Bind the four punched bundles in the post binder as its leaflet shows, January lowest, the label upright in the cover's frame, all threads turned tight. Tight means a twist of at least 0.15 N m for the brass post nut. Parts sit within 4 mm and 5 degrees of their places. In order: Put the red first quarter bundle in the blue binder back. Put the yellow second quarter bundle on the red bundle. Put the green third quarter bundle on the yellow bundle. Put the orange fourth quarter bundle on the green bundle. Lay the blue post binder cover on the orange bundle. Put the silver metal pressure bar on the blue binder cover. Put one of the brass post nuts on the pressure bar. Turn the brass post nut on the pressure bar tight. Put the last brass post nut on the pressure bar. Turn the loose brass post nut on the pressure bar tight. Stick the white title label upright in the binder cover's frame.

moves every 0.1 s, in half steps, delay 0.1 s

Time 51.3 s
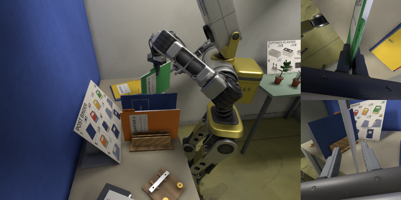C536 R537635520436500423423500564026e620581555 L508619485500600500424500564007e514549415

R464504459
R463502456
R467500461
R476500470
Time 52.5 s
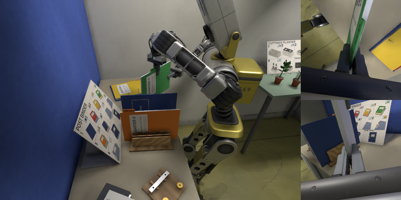C536 R527635507436499423423501564006e613585558 L508619485500600500423500564007e514549415

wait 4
R500502500
hold
hold
L502496501501500498500
hold
L502498501501500498519
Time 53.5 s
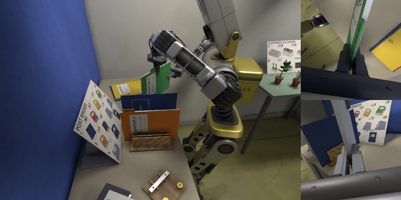C536 R527635507436499423423501564007e613585558 L508619485500600499423501564007e515549415

hold
R498496499
hold
L498500499
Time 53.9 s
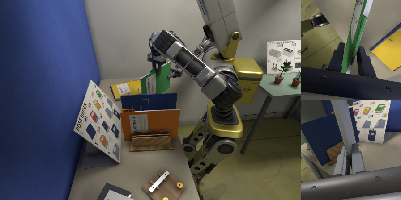C536 R527636507436501423423501564007e613585558 L509619485501600500423501564026e514549415

L500486500
L500468500
L498442499501502503500
R499498502 L495424497503506506540e518466489
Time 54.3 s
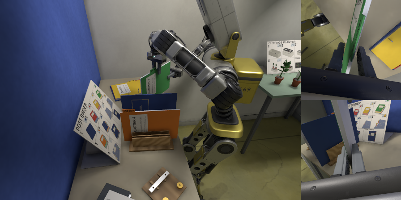C536 R527636507436501423423501564007e613585558 L508614485501600500423501564026e515547414

R492502509492502498500 L485424498507516511540e517464482
R482506520484504491500 L476438498509526517540e510470478
R464516539474506481500 L464456503510534524514
R451524555465510473500 L457468508508538530500
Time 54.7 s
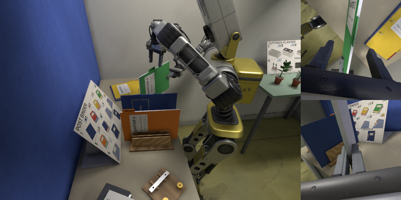C536 R524637511434499425425510565007e608586559 L504599485490599506434489575070e518540409

R442528562459512470500 L452478512506540533500
R441528563456512468500 L450486515506540533500
R440530565456512468500 L447492521505540532500e499496493
R440532565458514469500 L448498523502540533500
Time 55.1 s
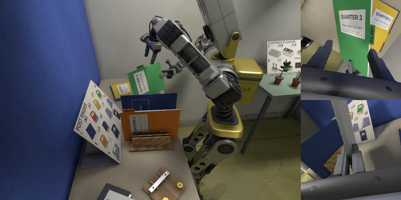C536 R511644524427494432438547562007e596592561 L494595488470594517465472589070e518539407

R440532565456514468500 L448502528501540535500
R438532566456514468500 L448506528503540536500
R438534566456516468500 L449508526501538535500
R439536567455516470500e440530489 L454508525501534531500e492508498
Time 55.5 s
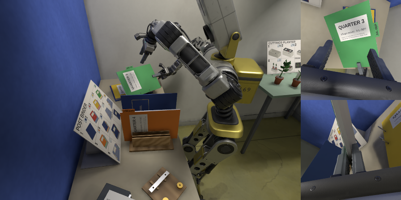C536 R497651539418494443461579547007e584598560 L482595494454583530502467594070e515541406

R441538568454518472500e437532485 L466506520501526523500
R440536565454518472500 L480504512501516514500
R444534563456518473500 L491502504501508507500
R449534558458516476500
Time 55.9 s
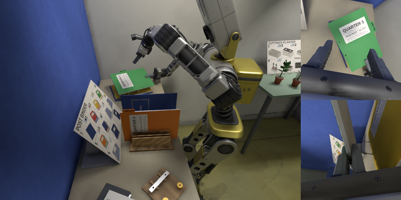C536 R486659552411496454484596524007e574604558 L475597497447576538522469592070e515542406

R462526543469512482500
R476516526480508491500
R489504515490506497500
hold
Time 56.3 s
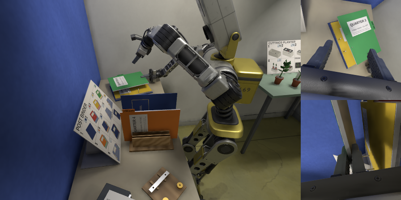C536 R477665561407501463500600502007e566610553 L475597497447576539523469592070e515542406

hold
hold
hold
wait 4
R511498485
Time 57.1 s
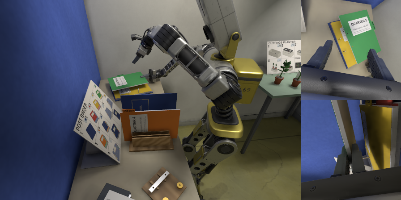C536 R477665562407501464501600501007e566610553 L475597497447576539523469592070e515542406

R520498472
R526500462
R527502460
R521504471498498503500
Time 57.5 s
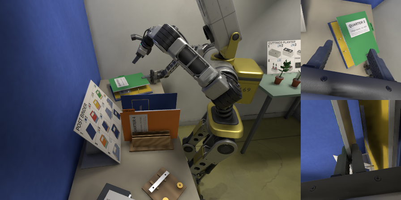C536 R481666556406501465501600501007e572607556 L475597497447576539523469592070e515542406

R510504487
R503504495
R499506497
R500506500500500500500
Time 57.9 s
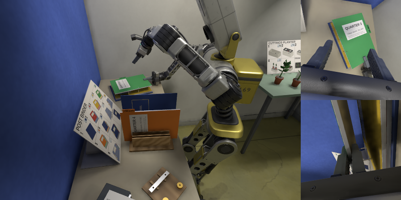C536 R483667553407501464501600500007e572608556 L475597497447576539523469592070e515542406

R500506500501500498500
R500506500503500495500
R501506498504500493500
R500504500503500495500
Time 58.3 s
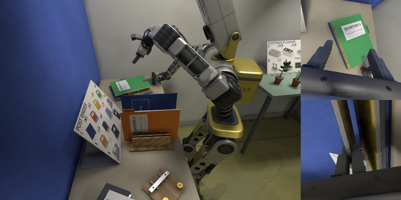C536 R483670553407506464506600503007e573607556 L475597497447576539523469592070e515542406

R501504498502500497500e493492501
Re494494499
R500498500500498500500
R500498500499498502500
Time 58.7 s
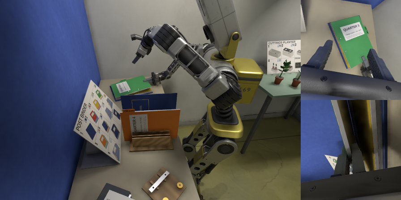C536 R483670553407510465509599504007e572605557 L475597497447576539523469592070e514542406

hold
R503498499499500502529
hold
hold
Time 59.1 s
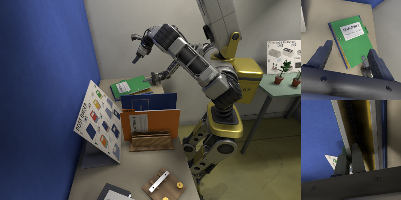C536 R483670553407510465510599504024e572605557 L475597497447576539523469592070e514542406

hold
L501500498
R504500505 L503502486498500496500
R509500512 L505506466495498493460
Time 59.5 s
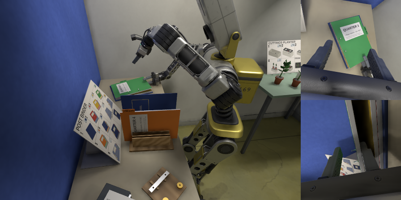C536 R483670553407510464509600504036e572606556 L475597497447576539523469592070e514542405

R517500526501500498500 L511514435491496488460
R526500535502500497500 L517520409488496481460e487486433
R534498542506498494500 L522522393487496479489e489486422
R536494541507498495504e527492509 L525522388485494478500e489490418
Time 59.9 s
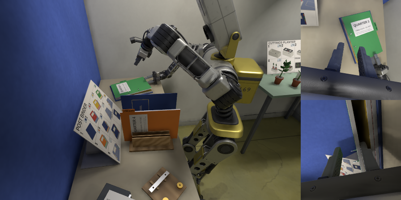C536 R487671559407512464511599505036e574605557 L478600481455584532518474595023e512539391

R539484529517496503500 L526522386485494478500e490496416
R542476510525490512500 L526522386486494476500e494502416
R544464488534484521500 L526524386486494476500e498506418
R546456471540482527500 L526522388485494478500e501508420
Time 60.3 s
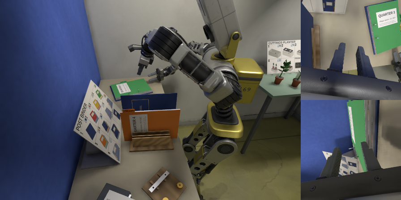C536 R496666563409513461505598520040e583601560 L484605456469593521509481598023e510539373

R549452459541480530500 L526522388487494479500e506510421
R551454451540480532500 L527522387487492479500
R550456448541480533500 L529522388487492479500
R551458446540480534500 L530520390487494479500e518520423
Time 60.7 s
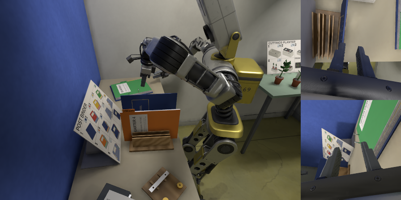C536 R506657555412507452482588545040e591595561 L489609435482598512503488599023e512541359

R554458445539478533500 L528520394486494480500e522518428
R556460442539478533500 L526518402488494481500e524522433
R554462441538480535500 L519514426490494485500
R554462441537482537500 L513508452493496492500
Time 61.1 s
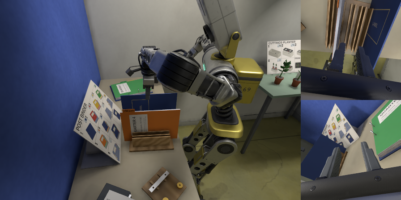C536 R519647542421501439451559565040e605588560 L496614410497600502497498600023e517547340

R556464442538482535500 L506504478496498495500
R556464442538480535500
R552468444535480536500 L500500500
R547470449531482534500
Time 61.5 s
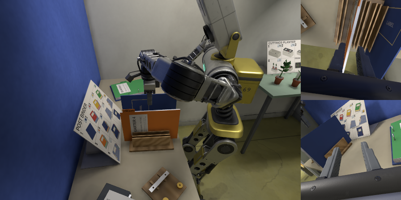C536 R531639529430499428430523568040e615583557 L497615406500600499495501600023e518548338

R536478461523488524500
R524486474514492515500e524492490
R511494488508496507500e516502493
Re506504497
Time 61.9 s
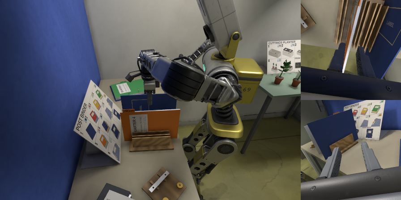C536 R538635521436500423423501564040e620580555 L497615406500600499495501600023e518548338

hold
hold
hold
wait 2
R498502499
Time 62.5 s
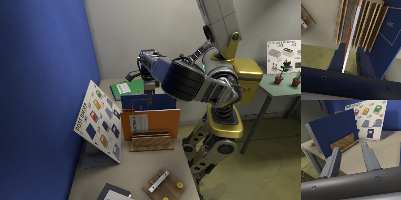C536 R538635521436500423423500564040e621581555 L497615406500600499495501600023e518548338

hold
hold
hold
L500510500
L500524500502500501500
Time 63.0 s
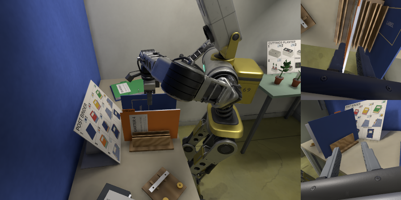C536 R538635521436500423423500564040e621581555 L497615406500600499495501600023e518548338

L500542500
L500554500e486512504
L498558499e486512508
L500556500e484516507
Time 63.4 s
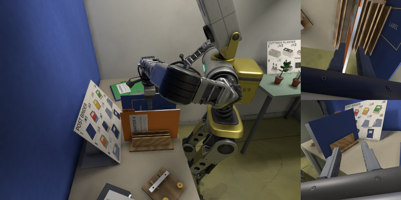C536 R538635521436500423423500564040e620581555 L497625406500600500495500600023e515551339

L500554500
L500550500
L500538500e486526501
L500522500e490526494
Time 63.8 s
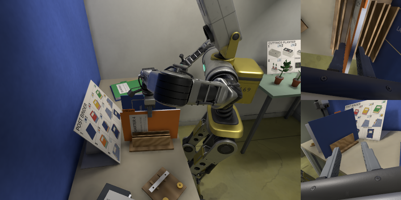C536 R538635521436500423423500564040e620581555 L497636406500600500495500600023e511556340

L500510500e496516495
hold
hold
L500498500500500500477
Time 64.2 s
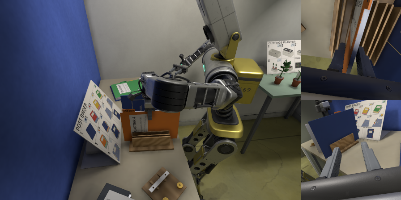C536 R538635521436500423423500564040e621581555 L497638406500600500495500600023e511558339

L500500500
L500502500
hold
hold
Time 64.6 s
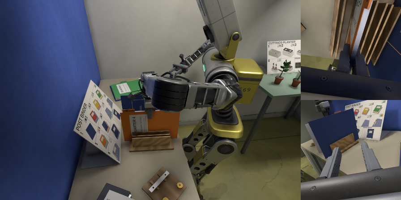C536 R538635521436500423423500564040e621581555 L497638406500600500495500600007e511558339

hold
L500492500
L500478500
L500448500
R502500501 L500420500
L500398500e526464490
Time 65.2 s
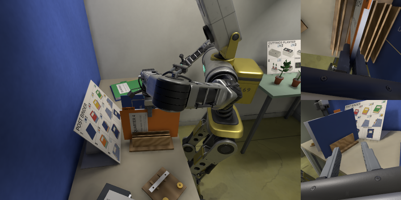C536 R538635521436500423423500564040e621581555 L497633406500600500495500600007e512557338

L499386502e529458493
L499384502e529460498
L500384500e526462503
L500384500e524464507
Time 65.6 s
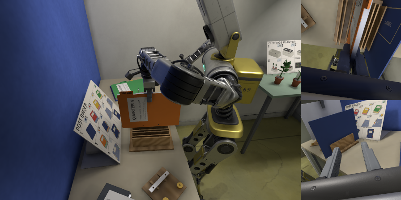C536 R538635521436500423423500564040e621581555 L497606406500600500495500600007e520547337

L501386503e521464512
L500390512501498503500e516462521
L500398525502494504500e513460530
L501420551506488506500e507458548
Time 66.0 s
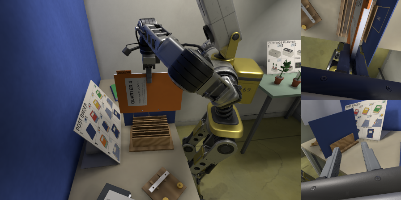C536 R538635521436500423423500564040e621581555 L497584407500600500495500600007e523541340

L502442577507482508500e502458561
L505466597507480508500e497462574
L504486606507480508500e498468581
L505504609506480506500e496474585
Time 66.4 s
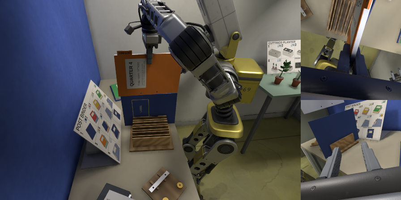C536 R538635521436500423423500564040e621581555 L498571425494600505481494598007e523530358

L508518608506478506500e496480588
L511538603502476504500e496488588
L512552596502476501500e494498588
L511562591501474498500e492506587
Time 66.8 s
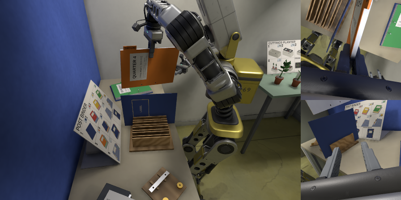C536 R538635521436500423423500564040e621581555 L500576448489599506464491593007e522527378

L513572583499472497500e492512587
L515580575498472495500e493520586
L517584572498472492500e495528582
L517586567498472492500e491536580
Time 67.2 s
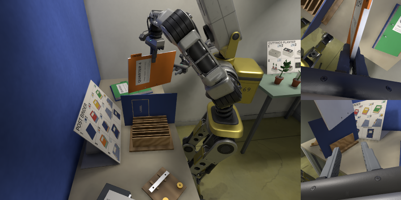C536 R538635521436500423423500564040e621581555 L503593466492600503445493583007e521531397

L516588564498472492500e482552573
L518588558499472493500e474564563
L518582554499474493500e476566555
L514558540500482496500e482554540
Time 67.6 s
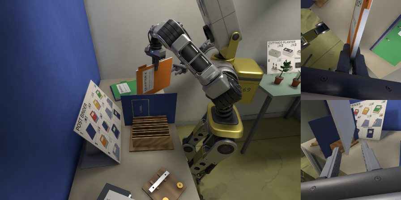C536 R538635521436500423423500564040e621581555 L507612480498600500428498570007e516544412

R500500500 L510536524499488497500e487540523
L506514510
hold
L500498500
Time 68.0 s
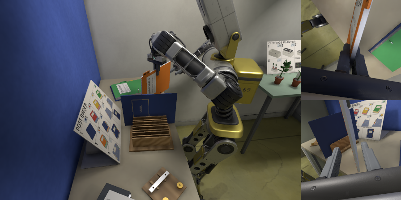C536 R538635521436500423423500564040e621581555 L508619485499600500423500564007e514550415

hold
R498500499500500500486
R493500489
R483500477
R470500464
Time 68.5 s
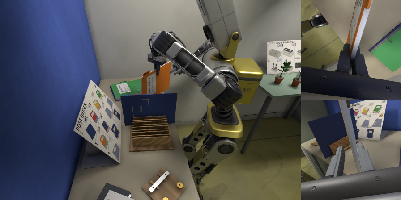C536 R537635520436500423423500564026e620581555 L508619485499600500423500564007e514550415

R459502454
R459502451
R464500454
R473498466
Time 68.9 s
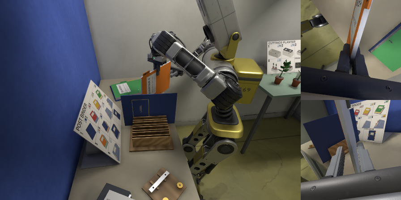C536 R529635510436500423423500564026e614584558 L508619485499600500423500564007e514550415

R482500479
R493500489
hold
hold
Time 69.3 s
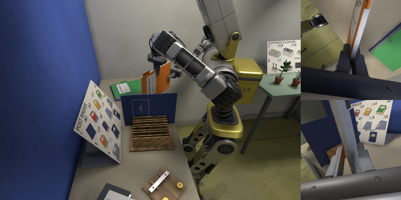C536 R525635505436500423423500564026e612585559 L508619485499600500423500564007e514550415

R499500502498500499474
hold
hold
hold
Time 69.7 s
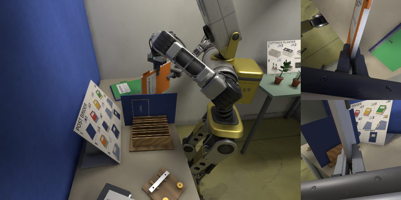C536 R525635506436500423423500564007e611585559 L508619485500600499423500564007e514550415

R501500498
hold
R500500500500500500500
hold
hold
L500500500500500500519
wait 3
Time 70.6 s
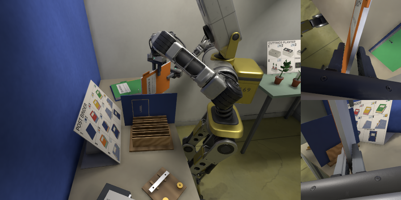C536 R525636506436502423423500564007e612585559 L508619485500600500423500564026e514550415

L501492498
L500476500
L498454499502502501500
L498430499503504502500
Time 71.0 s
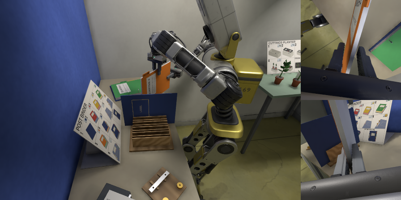C536 R525636506436501423423500564007e612585559 L508616485499600500423500564026e515548414

R495500504496500500500 L490422497503510506540e514468487
R488504514489502496500 L480432498507520513540e513468482
R475510532478506485500 L469448501510532519533e507474479
R459518548468510475500 L460464502509538526500
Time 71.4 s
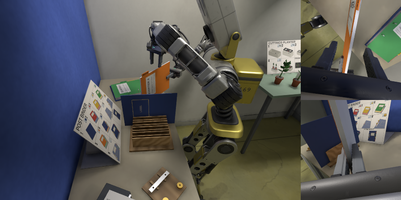C536 R524636507436500423424504564007e610586559 L506602485494600503429493570066e517543411

R449524561461512471500 L454476508507540529500
R445528568458512469500 L452484516506540531500
R445532570457514466500 L450490520505540532500
R444532567457514466500 L448496523504540534500e499496493
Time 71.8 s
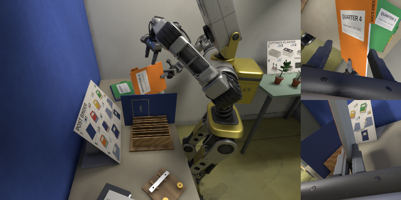C536 R512643522428495431436543564007e598591561 L495595487474595515461475588071e517540407

R445530565458514469500 L447500525503540536500
R445532568457514471500 L448502528503540536500
R445534570455516470500 L449504529504538534500
R445534570455516470500 L450506527504536534500
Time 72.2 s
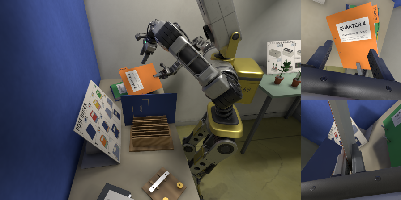C536 R501649535420494440454572553007e589596561 L485595492457587526492468595071e516541407

R445536570455516470500e442528488 L459504523502530529500e495504497
R445536570454516472500 L475502516501522519500
R445536568454518472500 L488502509500512512500
R452536565456518473500 L495502502
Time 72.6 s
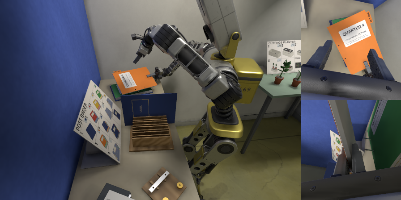C536 R489657550412495452480594528007e577602558 L476596497448576538521468593071e514542406

R461530554463516479500
R472520537475512488500
R484510521485506494500
R492500509494502499500
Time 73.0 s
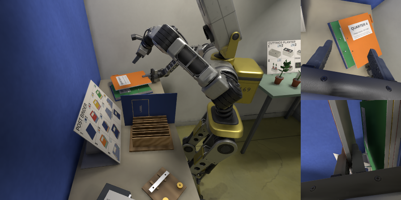C536 R480665562407500463499600503007e569609554 L475597498447575539523469592071e514542406

R499498502
hold
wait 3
R503496499
hold
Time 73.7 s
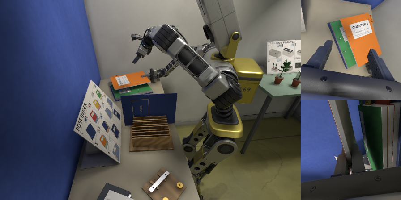C536 R479665563407501464501600500007e568610554 L475597498447575539523469592071e514542406

hold
hold
R502498485
R503500470
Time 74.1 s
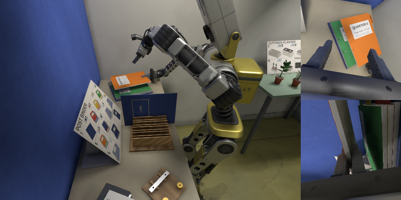C536 R479665562407501464501600501007e569609554 L475597498447575539523469592071e514542406

R504500456498498503500
R504502452
R504504465e499498502
R502504480
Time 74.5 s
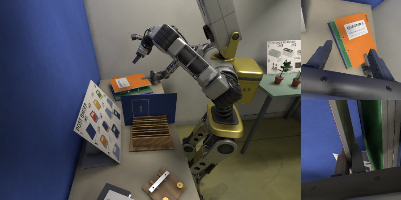C536 R480666553407501464501600500007e571608555 L475597498447575539523469592071e514543406

R500504491
R502506497
R501504498499498502500
R500504500500500500500 L500500500
